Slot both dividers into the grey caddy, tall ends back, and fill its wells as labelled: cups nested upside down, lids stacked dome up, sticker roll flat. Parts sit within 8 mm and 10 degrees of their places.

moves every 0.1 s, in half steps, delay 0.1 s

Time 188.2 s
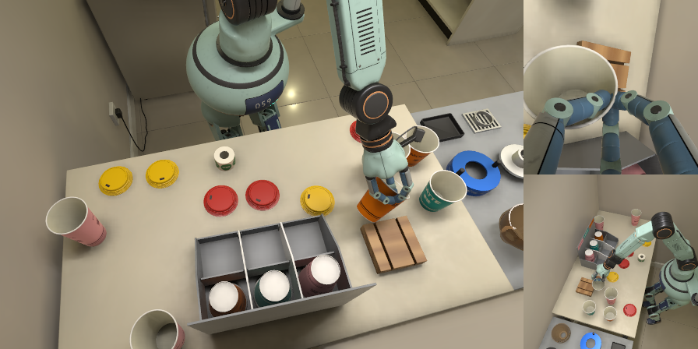C560 R571669336536584459490460409000t500491647i504504646m493504646e520547407

R444522574496492537500i488492492
R451526582501492538500
R458528587502492539500
R464530591502492539500
R473530589504492537500
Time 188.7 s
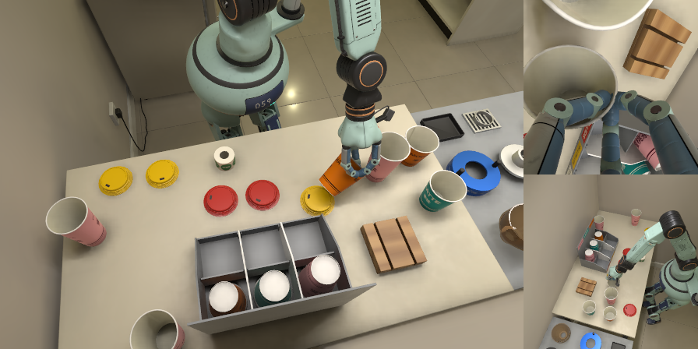C560 R559674355511591460508459409000t500491647i504504646m493504646e521543416

R484530586505492538500
R494532580507494539500
R506532571508496537500
R517532561507496535500
R520536549508496530500
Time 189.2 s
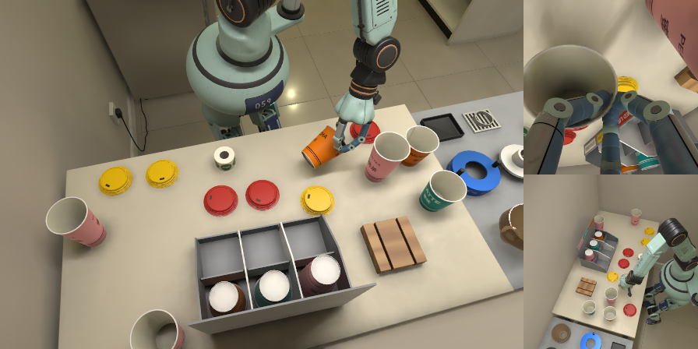C560 R556682377482592464526469409000t500491647i504504646m493504646e534548419

R520540533506498522500
R513540517504500512500
R506538506t500508496i491494494m509495494
R502524501502500501500t500503499i497498498m503498498
Rt500499500i501501500m499501500
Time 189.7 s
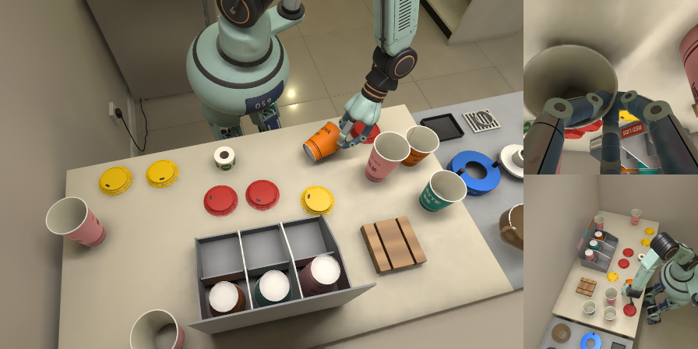C560 R560692383470590468531477408000t500491647i505504646m493504646e546557417

Rt500497500i503501500m497501500
Rt500495500i504502500m496502500
Rt500487499i512506500m491505500
Rt500490499
Rt500494500m494504500
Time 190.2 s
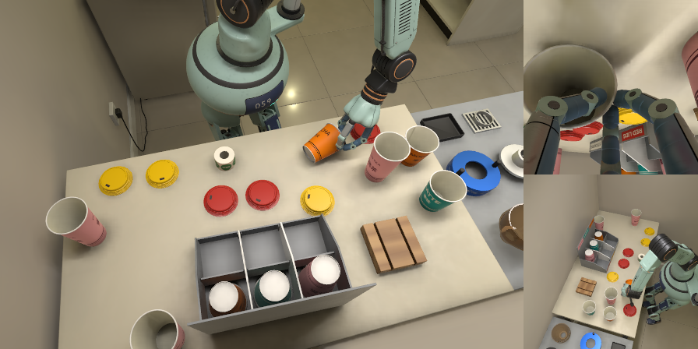C560 R560692383470590468531477408016t500481647i512508646m487508646e545557416

Rm497502500
Rt500501500
Rt500501500i501500500
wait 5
R517490510
R533480519499498497500t500494500i505503500m494503500
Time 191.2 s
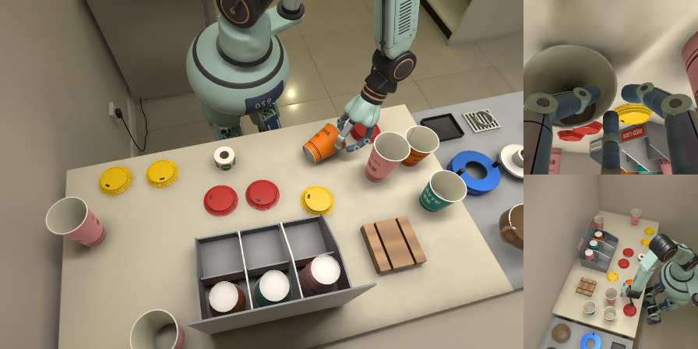C560 R561692384470590468531477408026t500479647i518511647m482510646e546556417

R527472516499492490500t500482500i515509500m484509500
R513466505500486481500t500473500i523513500m476513500
R499460497501482475500m481511500
R491456492503480472500
R483456485504478470500
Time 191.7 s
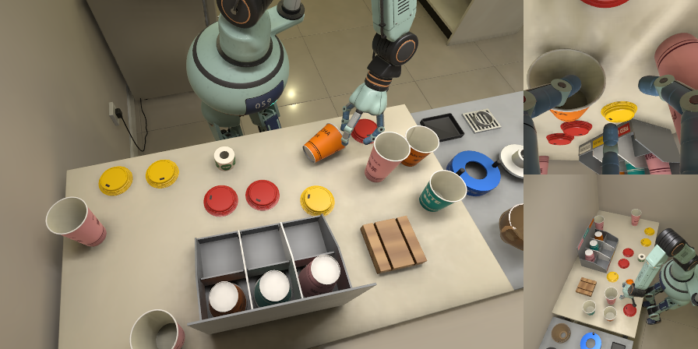C560 R565683385487593465538472412076t500453647i539523647m460523647e533546422

R480460479504478470500
R474470473507478472500
R473482467510478471500
R474496461513480470500
R475506460513482470500
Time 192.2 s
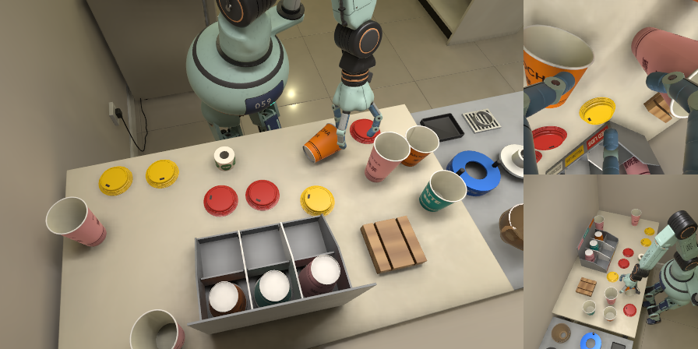C560 R559675378520594472546465418081t500451647i542524647m458524646e516539422

R477510465513482470500
R475510471511482469500
R470506480511482469500
R465504488511482469500
R462502494513482470500
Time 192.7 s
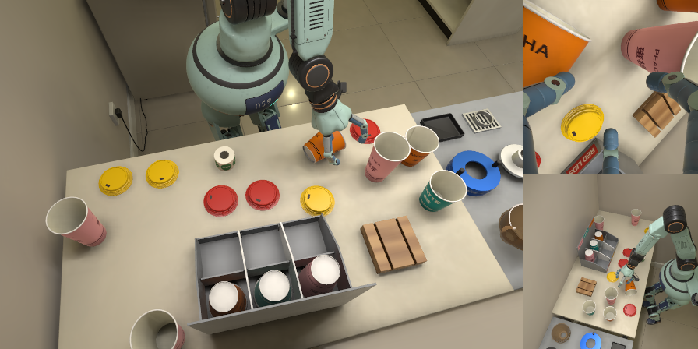C560 R552677371549586488550461423081t500451647i542524647m458524646e510543409

R461502495515480472500
R459502499516478473500
R458504500517478475500
R459508503517478475500
R460514504517478475500
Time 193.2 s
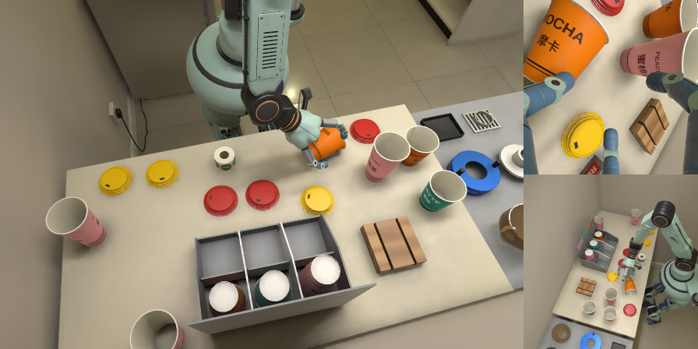C560 R541678371570571511554458427081t500451647i542524647m458524646e500553392

R463518504517478475500
R467524504517478475500
R472530504517478475500
R476534505517478475500
R483538506517478475500
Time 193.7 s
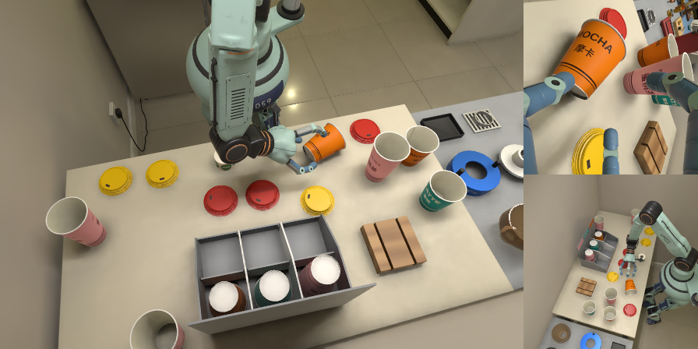C560 R532683374579549536559456432081t500451647i542524647m458524646e491571373

R487538506516480477500
R492532505511486481500
R495524504508490486500
R498514503505494491500
hold
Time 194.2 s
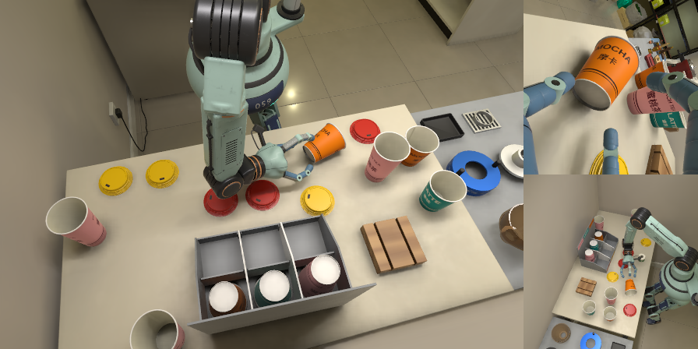C560 R530691376579530553560452436081t500451647i542524647m458524646e489589364

hold
hold
R510514506
R521526512
R527530516500498500500
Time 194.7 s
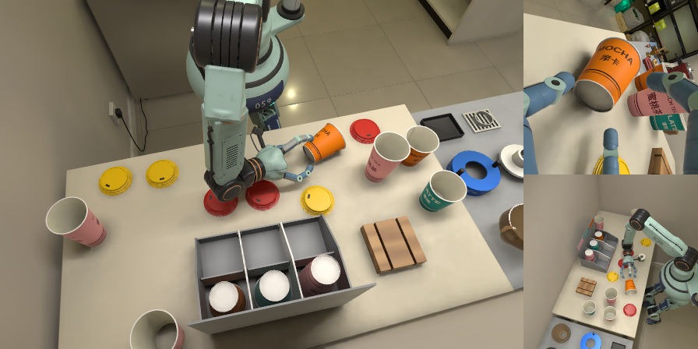C560 R531693377580529553560452436081t500451647i542524647m458524646e491591363

R530526520t500505500i496497500m504497500
R530518520
R525508517t500505500i496497500m504498500
R514502511t500505500i495498500m504498500
Rt500505500i495498500m504498500
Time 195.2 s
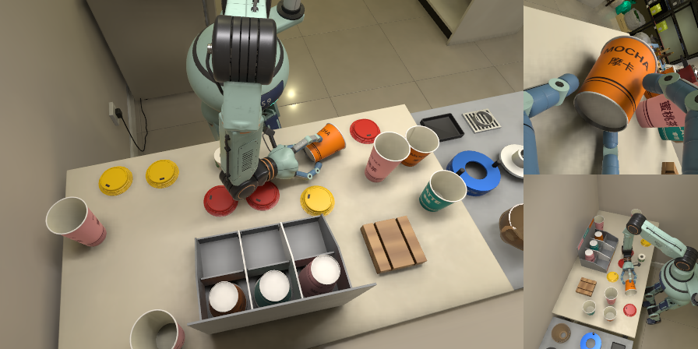C560 R538698381579529554561452437072t500456647i538521647m462522646e496594362

Rt500505500i495498500m504498500
Rt500505500i496497500m504498500
Rt500500499i496497500m499500500
Rt500503499i496497499m504497499
Rt500507498i492495498m509494498
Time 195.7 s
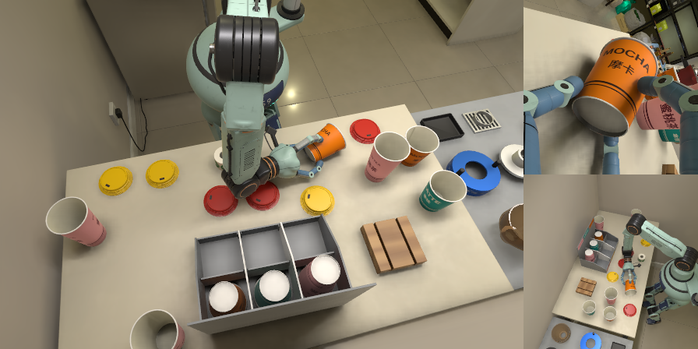C560 R539698381579529554561452437063t500460646i533519647m464521646e496594362

Rt500511498i489494497m513492497
R500496500t500509498i490495497m511493497
R499476497499498502500t500508499i491495498m509494498
R495454492496498502500t500507499i493496498
R487446478486492503500t500506499i496498499m507495499
R480448463478486506500
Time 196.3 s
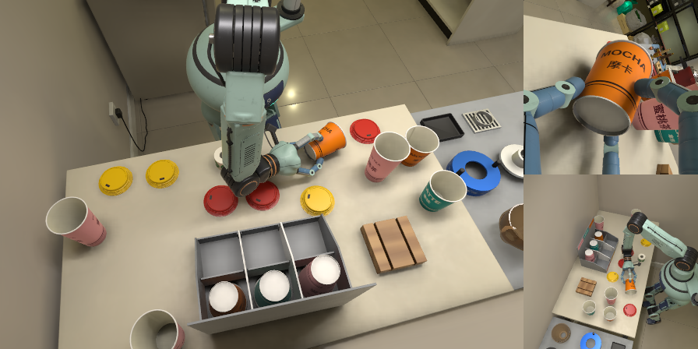C560 R538691380578532554562451439059t500462646i530518646m466520646e496585366

R473456451473484507500
R468462444469484509500t500505499m506495498
R466464440469482509500
R465464437469482509500
R464464436468482511500
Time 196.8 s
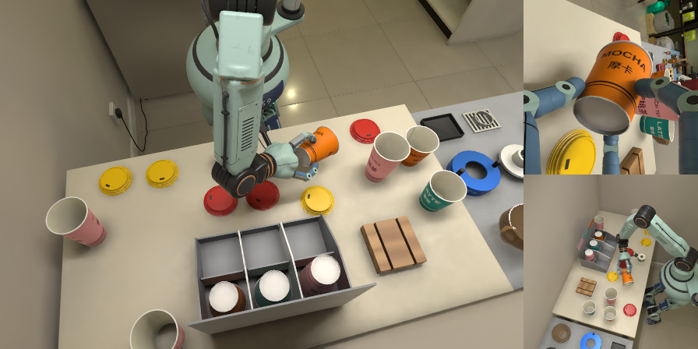C560 R529681366566552554574443464059t500462646i530518646m466520646e495570374

R464464436469482512500i497498499m505495499
R464466436469482512500
R464468436468484511500
R465466435468484511500
R465464435469484512500
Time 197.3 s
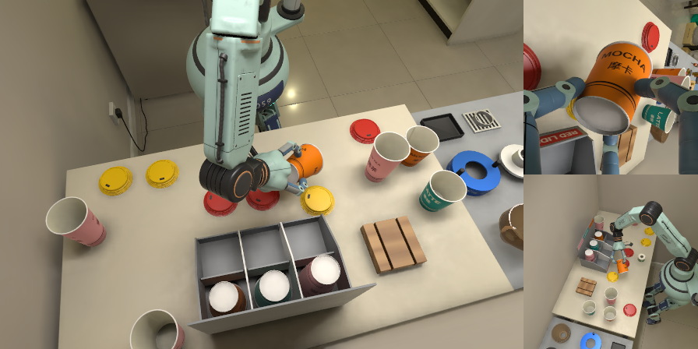C560 R518672348551574544584446493058t500462646i530518646m466519646e494562381

R463466434469482512500
R462466435469482512500
R464466436468484511500
R464466436468484511500
R463466434468482514500
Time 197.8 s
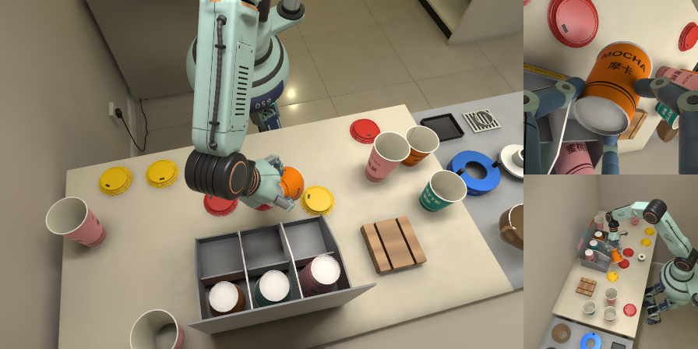C560 R508662330536589528588458521058t500462646i530518646m466519646e494558385

R463468434468484514500
R463470434469484512500
R463470434469482512500
R462472431468482514500
R463476429468484514500
